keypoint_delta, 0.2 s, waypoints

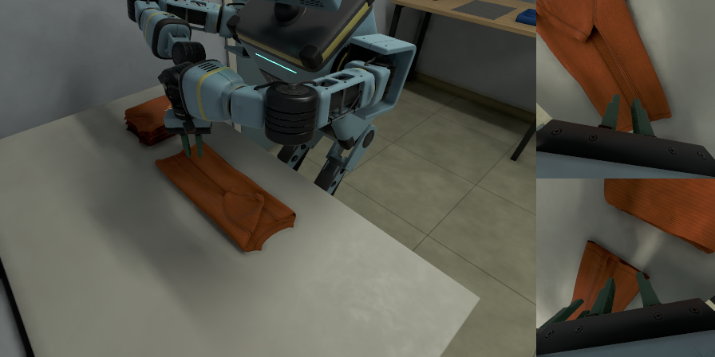R -241 563 845, -11 96 -26, 13 28 95, 37. L -202 560 720, 0 100 -2, -100 0 -2, 21. Base. Camera 1443, 0 67 74, 100 0 0

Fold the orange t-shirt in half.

R499502500519506506503501508 L480503500498500505506500491 B500500500
